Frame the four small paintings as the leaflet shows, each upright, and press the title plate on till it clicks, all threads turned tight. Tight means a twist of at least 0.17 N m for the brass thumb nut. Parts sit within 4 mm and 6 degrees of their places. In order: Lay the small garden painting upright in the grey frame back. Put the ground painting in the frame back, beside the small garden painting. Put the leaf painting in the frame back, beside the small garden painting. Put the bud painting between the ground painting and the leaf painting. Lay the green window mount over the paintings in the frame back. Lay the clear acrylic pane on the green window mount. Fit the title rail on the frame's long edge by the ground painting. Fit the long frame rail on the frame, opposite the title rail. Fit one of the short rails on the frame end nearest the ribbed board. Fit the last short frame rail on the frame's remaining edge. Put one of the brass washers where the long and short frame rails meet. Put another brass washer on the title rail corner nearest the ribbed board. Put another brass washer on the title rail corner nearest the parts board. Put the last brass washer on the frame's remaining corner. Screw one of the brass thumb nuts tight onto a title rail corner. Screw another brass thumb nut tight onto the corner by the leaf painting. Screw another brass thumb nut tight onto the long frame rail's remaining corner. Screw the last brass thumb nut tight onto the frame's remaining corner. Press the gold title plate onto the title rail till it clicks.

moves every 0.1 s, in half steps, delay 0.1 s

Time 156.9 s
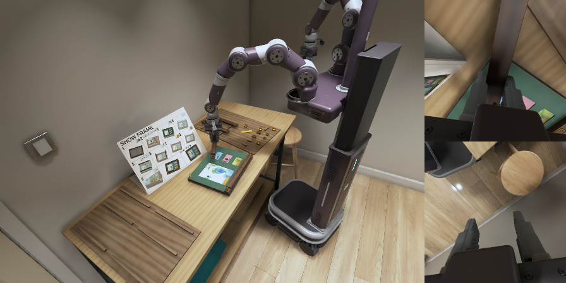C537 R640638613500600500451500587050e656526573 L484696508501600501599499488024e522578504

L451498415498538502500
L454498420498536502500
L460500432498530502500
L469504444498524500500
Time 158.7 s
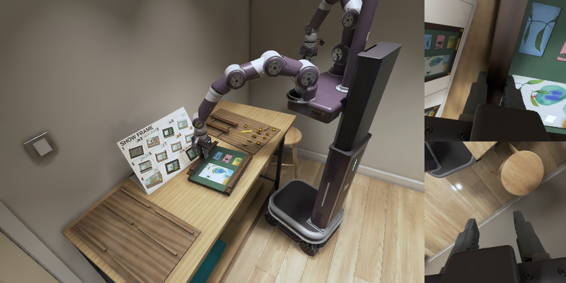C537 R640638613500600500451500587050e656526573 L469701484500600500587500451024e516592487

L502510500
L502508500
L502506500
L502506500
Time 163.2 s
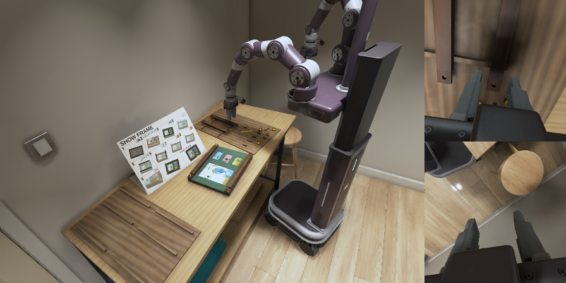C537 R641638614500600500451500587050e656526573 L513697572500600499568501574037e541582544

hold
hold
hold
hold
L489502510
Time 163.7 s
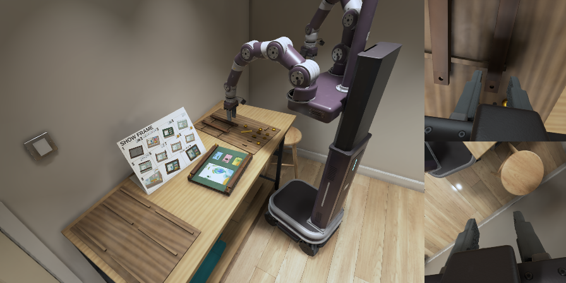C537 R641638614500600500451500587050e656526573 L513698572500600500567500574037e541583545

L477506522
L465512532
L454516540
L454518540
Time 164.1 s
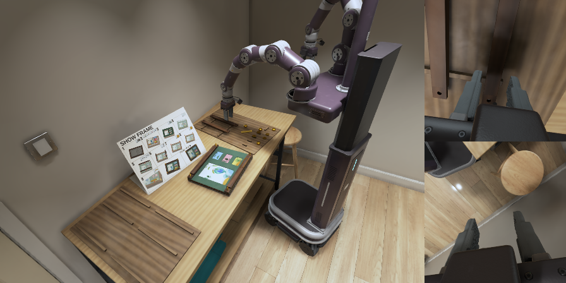C537 R641638614500600500451500587050e656526573 L509700577500600500567500574037e540588546

L461520535
L475526522
L489530508
L496526501
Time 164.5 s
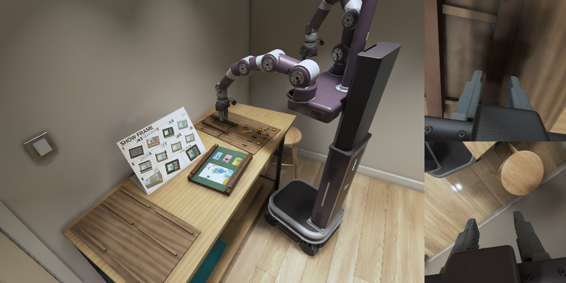C537 R640638614500600500451500587050e656526573 L500705585500600499567500574037e538602548

L500520500
L502510500
hold
L500498498
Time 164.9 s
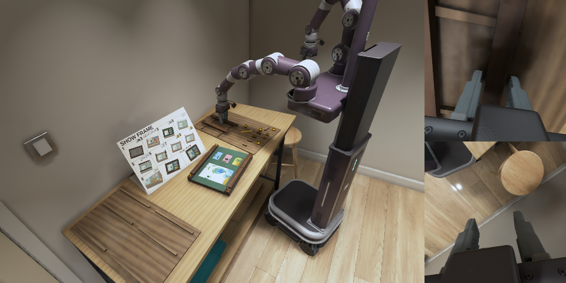C537 R641638613500600500451500587050e656526573 L500710585500600500567500574037e538608547

hold
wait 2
L502498498500500500479
hold
hold
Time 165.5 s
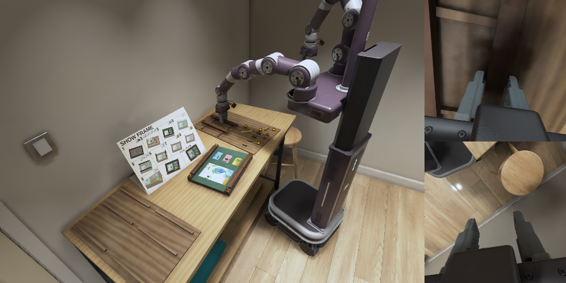C537 R641638614500600500451500587050e656526573 L500710585500600500567500574024e538608547

hold
L502488500
L502468500500500500490
L502446489500498500500
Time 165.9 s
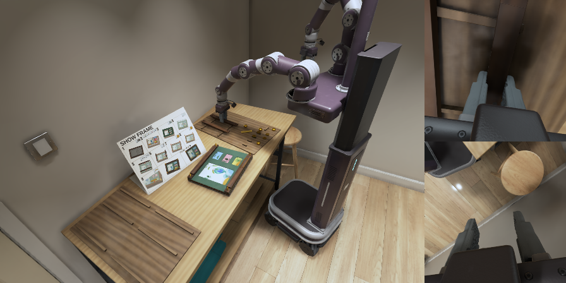C537 R640638614500600500451500587050e656526573 L500709585500600500567500574024e538607547

L503430471
L501438445
L502466415498496498500
L501490396
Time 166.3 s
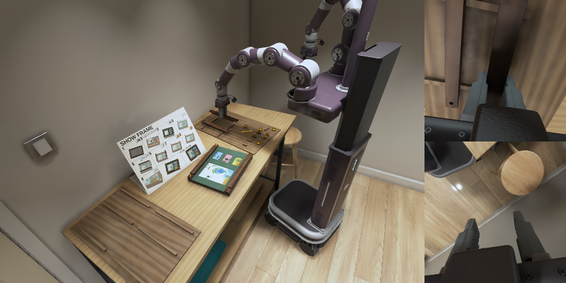C537 R641638614500600500451500587050e656526573 L500697579499600501567500575024e537590545

L501498392500496498500
L501498392500494500500
L502498390498496500500
L502500390498496498500
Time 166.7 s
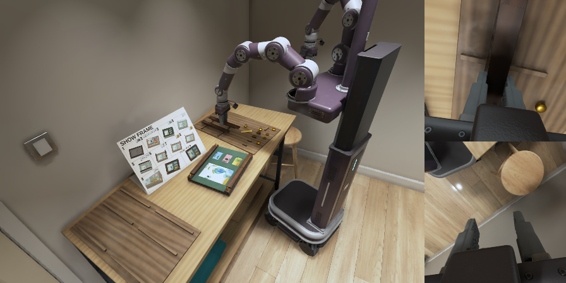C537 R640638613500600500451500587050e656526573 L500696554500600501563499577024e533580534

L502500392498496498500
L501498392498496500500
L500498391498494500500
L502500390
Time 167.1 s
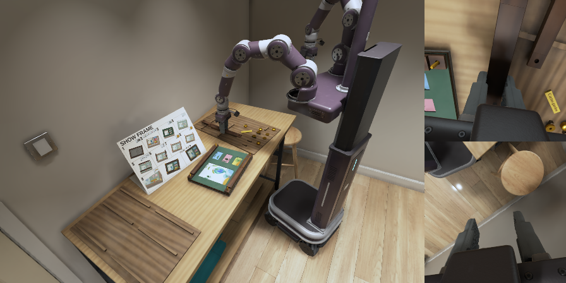C537 R640638613500600500451500587050e656526573 L500696530500600501561499579024e529576520

L502500392498496500500
L502498392498494500500
L502498392
L502498392498496500500
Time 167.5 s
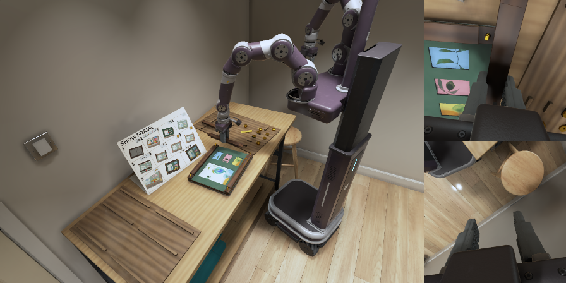C537 R640638613500600500451500587050e656526573 L500696507500600501558499582024e526573505

L502500390498496500500
L500500391498496500500
L494498391496494499500
L485498395
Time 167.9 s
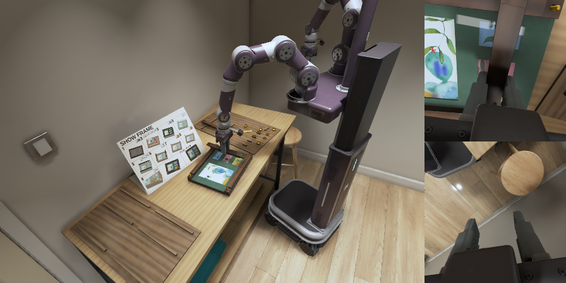C537 R640638613500600500451500587050e656526573 L499696483500600501555499583024e525573488

L473498397498496500500
L465498398498494500500
L461496399
L462496403498496502500
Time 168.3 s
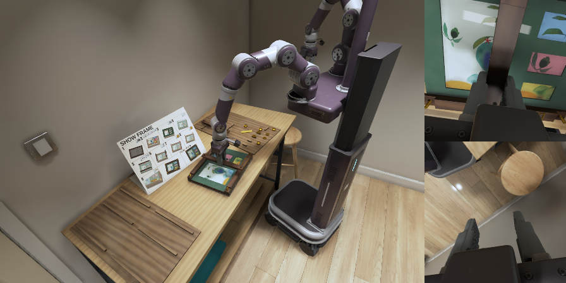C537 R640638613500600500451500587050e656526573 L494696464501600501552499585024e525576473

L462498407498496502500
L466500416498496500500
L474504431
L482512450498498502500
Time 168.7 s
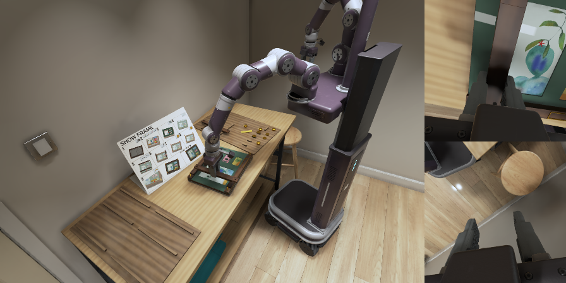C537 R640638613500600500451500587050e656526573 L485696442501600501550499587024e524583462

L490518473
L496514490
L501504496
hold
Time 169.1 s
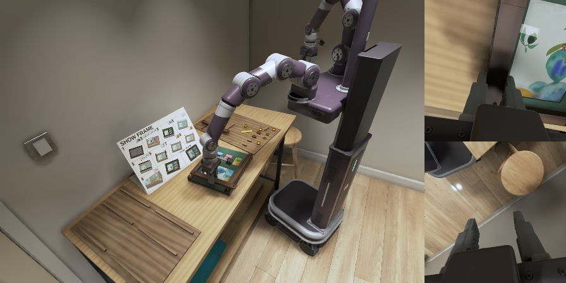C537 R640638613500600500451500587050e656526573 L482700437500600500549500587024e524590458

L502498500
hold
hold
L491498508
L480500513
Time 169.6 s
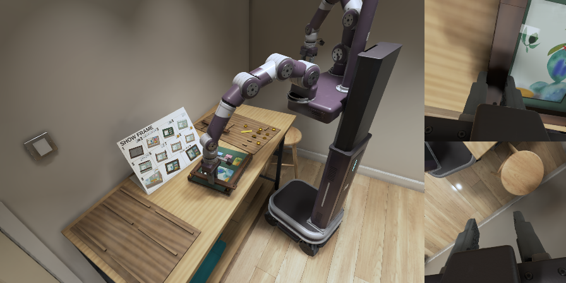C537 R640638613500600500451500587050e656526573 L482700437500600500549500587024e524590458

L474502516
L473502519500500500500
L482504513
L491506508
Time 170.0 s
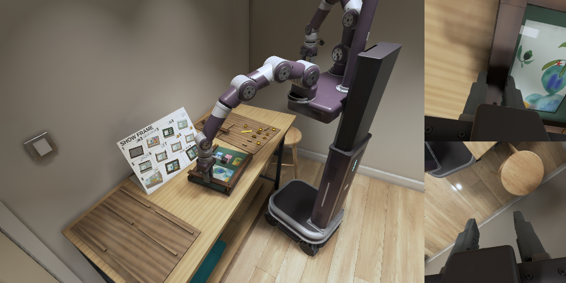C537 R640638613500600500451500587050e656526573 L476701440500600500549500587024e522594461

L498504502
hold
hold
hold
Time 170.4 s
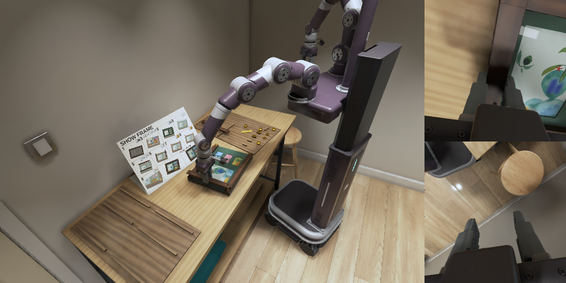C537 R640638613500600500451500587050e656526573 L476702441500600500549500587024e521596461

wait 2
L502502502
L502506502
L502508500
L502508498
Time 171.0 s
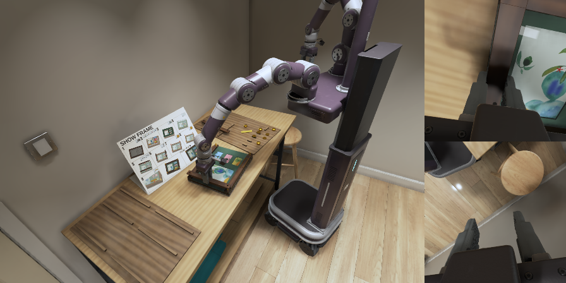C537 R640638613500600500451500587050e656526573 L476703441500600500549500587024e521597461

L502510500
L500510500
L500512500
L500512500
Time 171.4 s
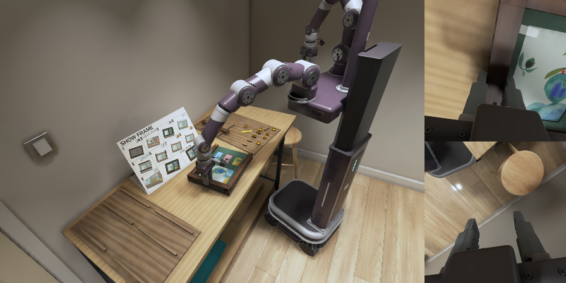C537 R641638613500600500451500587050e656526573 L476706441501600500549500587024e521599461

L502498500500500500500
hold
L500498500
hold
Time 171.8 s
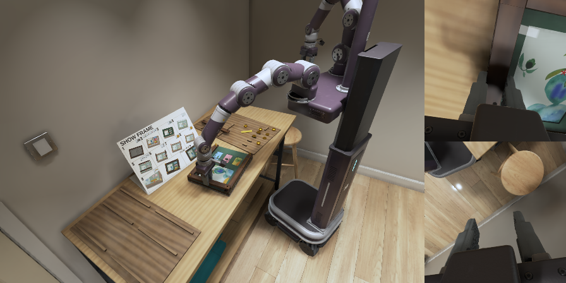C537 R640638613500600500451500587050e656526573 L476706441501600500549499587024e521600461

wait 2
L502498500500500502500
L500498500
L498500500
L496500503
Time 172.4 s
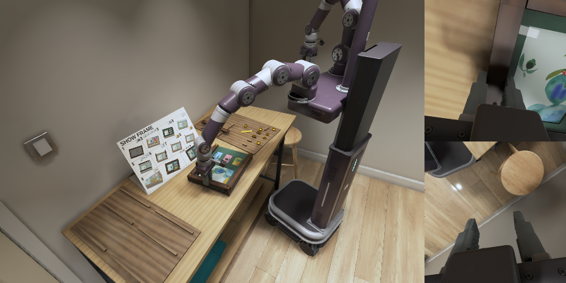C537 R640638613500600500451500587050e656526573 L475706440501600500549500587024e521600461

L494500503
hold
hold
L494502503
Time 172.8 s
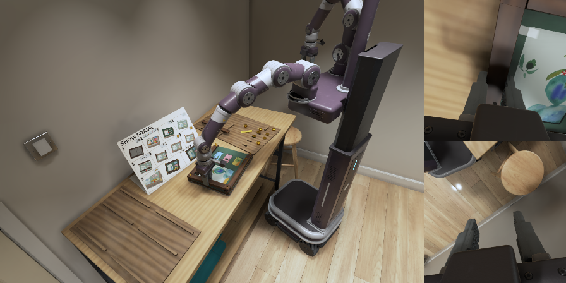C537 R641638613500600500451500587050e656526573 L475706440501600500549500587024e521601461

L494506503
L496508503
L498510502
L500508500
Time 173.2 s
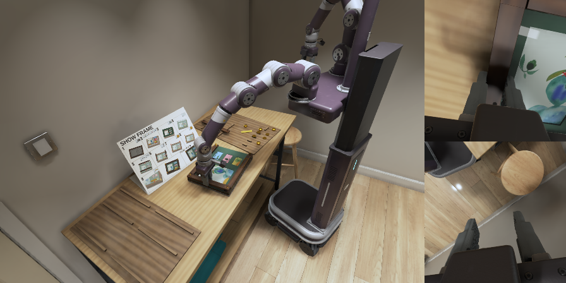C537 R641638613500600500451500587050e656526573 L475706440500600500549500587024e521601461

hold
L502502502
hold
hold
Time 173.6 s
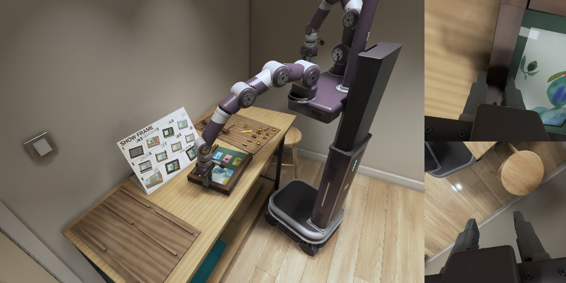C537 R641638613500600500451500587050e656526573 L475707440499600500549500587024e521601461

L500500502
L498500502
hold
L497500505
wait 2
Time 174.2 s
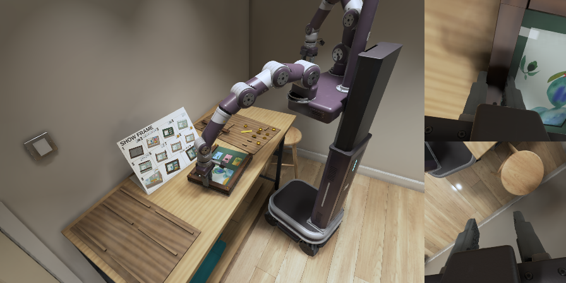C537 R641638613500600500451500587050e656526573 L475707440500600500549500587024e521602461

hold
L496502503
hold
L498504502
L500504502
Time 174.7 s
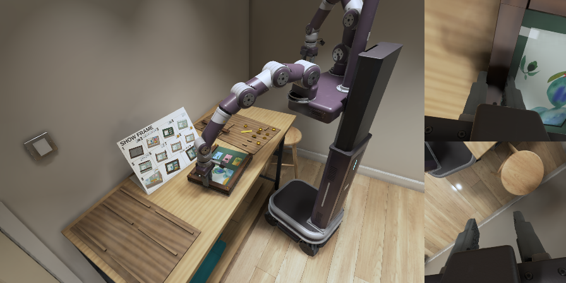C537 R641638613500600500451500587050e656526573 L475707440500600500549500587024e521602461

L502504502
hold
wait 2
L502498500500500500500
hold
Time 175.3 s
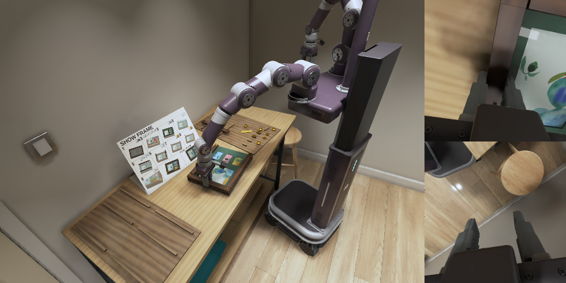C537 R641638613500600500451500587050e656526573 L475708440499600500549500587024e521602461

hold
hold
hold
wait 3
L502498500500500500513
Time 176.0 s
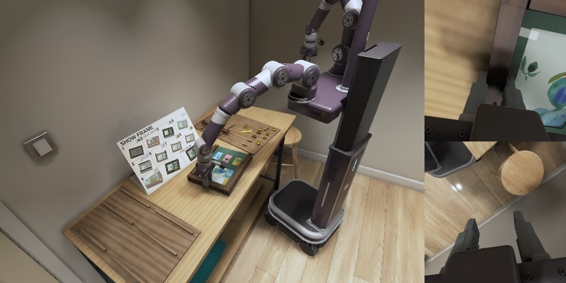C537 R640638613500600500451500587050e656526573 L475708440499600501549500587024e521602461

hold
hold
hold
L502492502
L502476502498500498500
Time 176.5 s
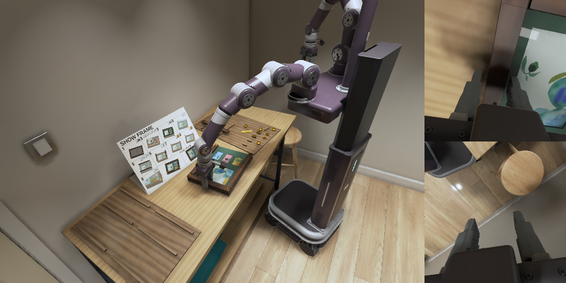C537 R640638613500600500451500587050e656526573 L475708440499600501549500587037e521602461

L503460508
L507446527
L514444550500502500500
L519462576500504500500
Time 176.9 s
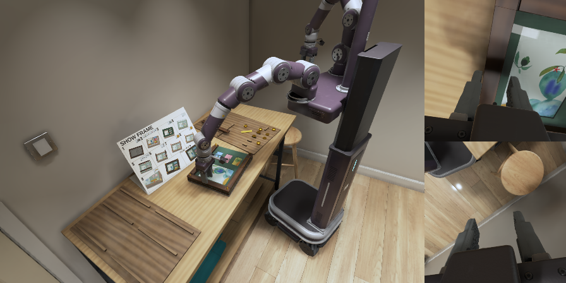C537 R640638613500600500451500587050e656526573 L475700443500600500549500587037e521593463

L522486596502506500500
L523498602502506500500
L521500602502506498500
L523498604502506498500
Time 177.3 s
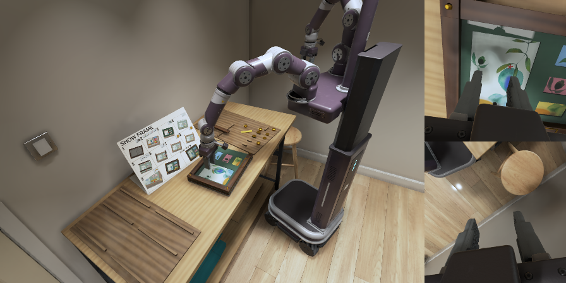C537 R640638613500600500451500587050e656526573 L480696462499600499552501585037e521582474

L523498604502506500500
L523498604502506500500
L525498603502506500500
L525498603
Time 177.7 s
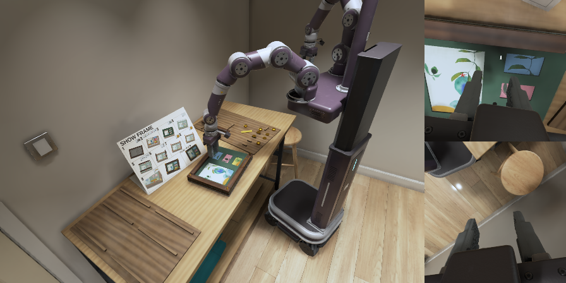C537 R640638613500600500451500587050e656526573 L484696484500600500556500583037e521578488

L523500604502506500500
L523500604502506500500
L521498604502506500500
L523498604502506500500
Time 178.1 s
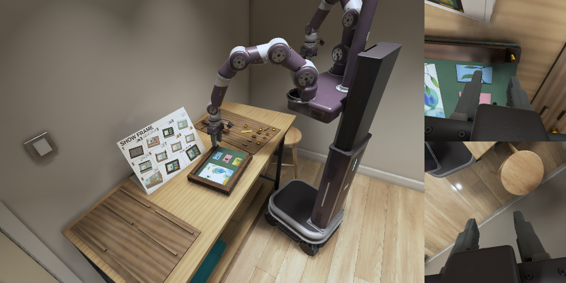C537 R640638613500600500451500587050e656526573 L489696507500600499559500580037e522577503

L523498604502506500500
L523498604502506500500
L523498602502506500500
L522498598502506500500
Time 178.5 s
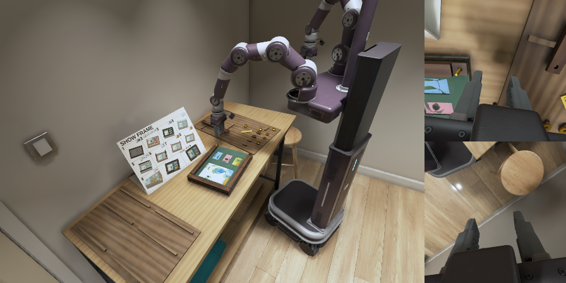C537 R640638613500600500451500587050e656526573 L493696527500600499562500578037e526577518

L521498592502504502500
L517500578502504502500
L514504562502504500500
L511510541
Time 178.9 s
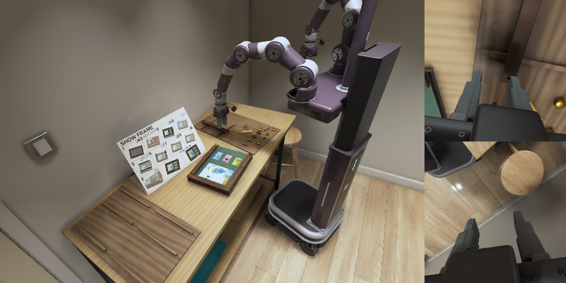C537 R640638614500600500451500587050e656526573 L497696549500600499566501575037e531580530

L504512522
L503508508
hold
hold
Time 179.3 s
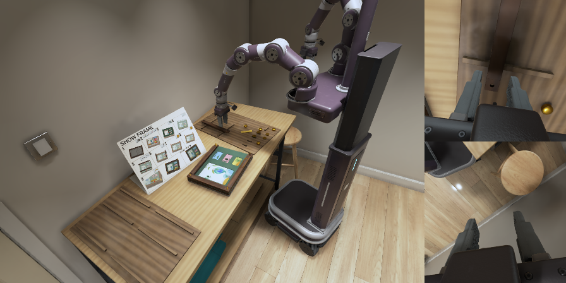C537 R640638614500600500451500587050e656526573 L499698556500600500566500575037e532583534

hold
hold
L489502510
L475506522500502500500
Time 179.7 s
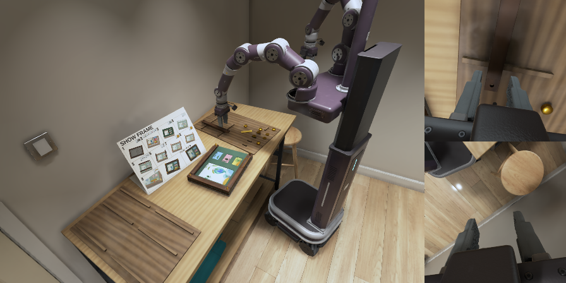C537 R641638613500600500451500587050e656526573 L498698556500600500566500575037e532583534

L463512534
L456514542
L454516542
L459520537500502502500
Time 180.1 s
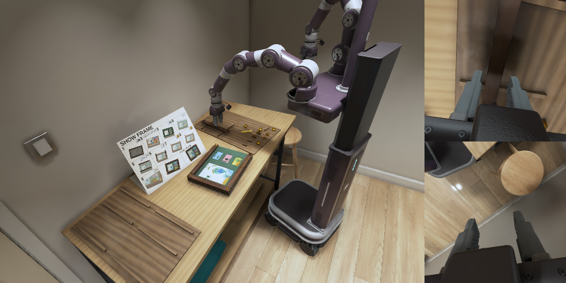C537 R640638614500600500451500587050e656526573 L490701564501600499567500574037e530592536

L476526524
L491532510
L498528502502500502500
L500520500
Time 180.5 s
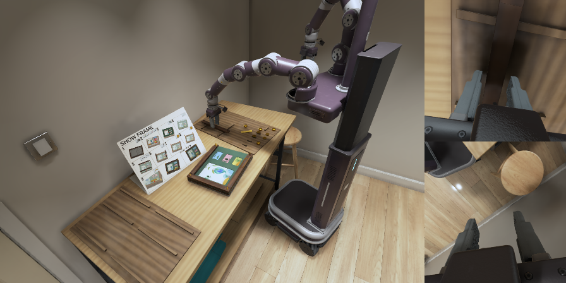C537 R640638613500600500451500587050e656526573 L485708568501600499568500574037e529605538

L500508500
L502502500
hold
hold
L502498498500500500479
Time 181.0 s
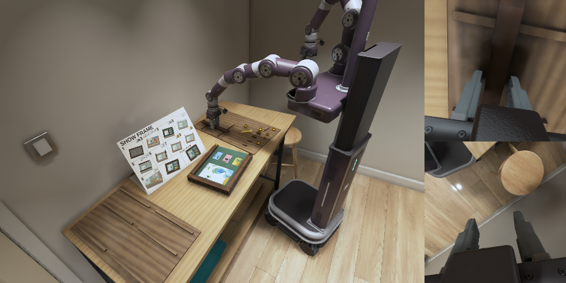C537 R640638613500600500451500587050e656526573 L485710569500600500568500574037e529608537

hold
hold
hold
L502494500
L502476500
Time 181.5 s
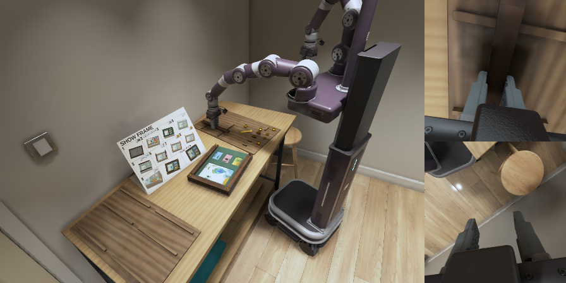C537 R640638613500600500451500587050e656526573 L485710568500600500568500574024e529609537

L504456497
L516438487500498500500
L532430474500494500500
L556450456500488498500
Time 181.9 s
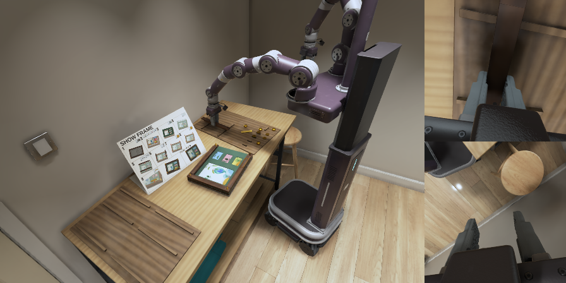C537 R640638614500600500451500587050e656526573 L486702568500600500567500574024e529598537

L575480439500482498500
L580496434498480498500
L579500438498482498500
L568500446500484498500
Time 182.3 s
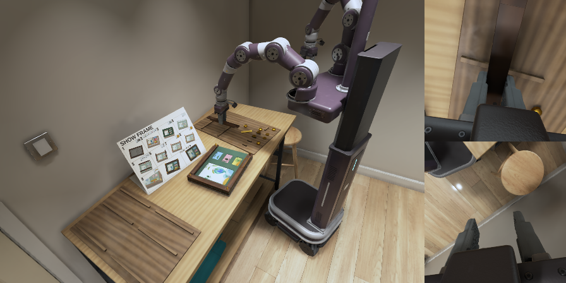C537 R641638613500600500451500587050e656526573 L500695556499600500558500582024e533580534

L554498457500488498500
L540498469500492498500
L527500477500494498500
L514500488
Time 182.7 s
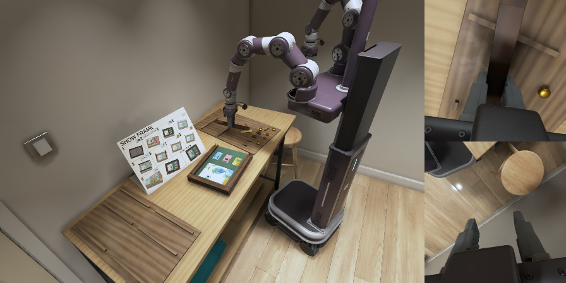C537 R641638613500600500451500587050e656526573 L512695547500600500550500587024e536574531

hold
hold
B499501500
B494506500
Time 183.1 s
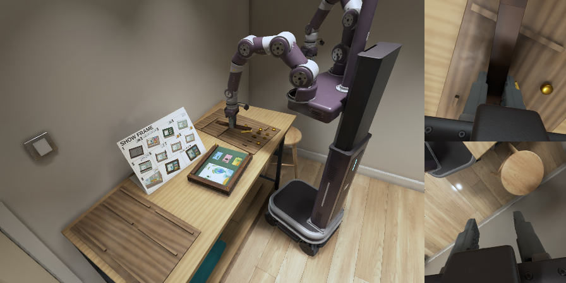C537 R640638614500600500451500587050e656526573 L514696545500600500549500587024e536573530

B486514499
B476524499
B467533499
B461538499
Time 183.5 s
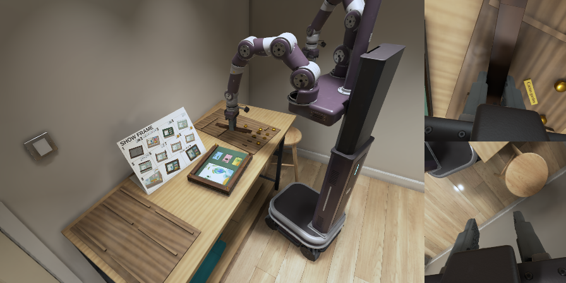C537 R640638604500600499451500587050e656526564 L513696536500600500549500587024e536573522

B459540499
B461540499
B465536499
B471529499
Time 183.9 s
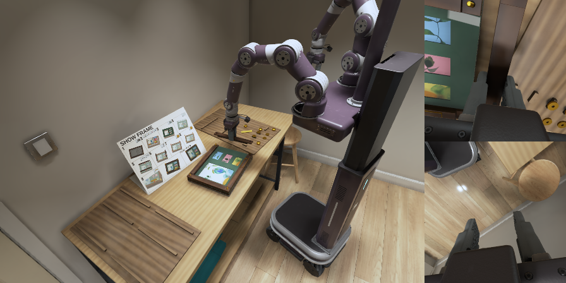C537 R638638577500600500452500587050e654526540 L510695510500600501549499587024e533573498

B479520499
B490510500
hold
hold
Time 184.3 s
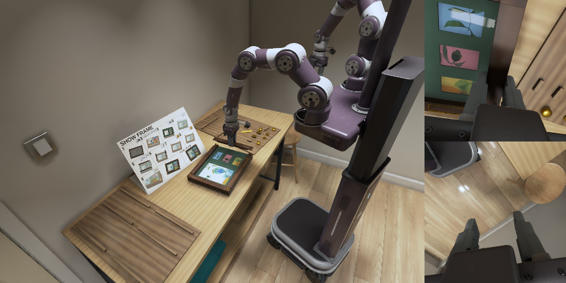C537 R637637566500600501452499588050e652526527 L509695499500600501549499587024e532573485

L501500504498500500500
hold
hold
hold
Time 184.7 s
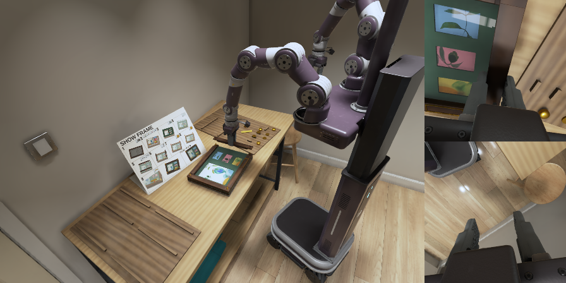C537 R637638568500600500452500587050e652526527 L509696501500600500549500587024e532573485

hold
hold
hold
L500506498
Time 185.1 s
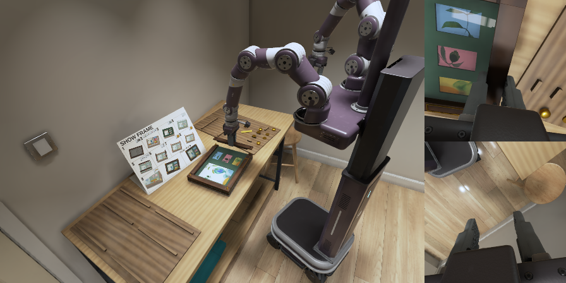C537 R637638568500600500452500588050e652526527 L509696500500600500549500587024e532573485

L499514496
L499516496
L500512498
hold
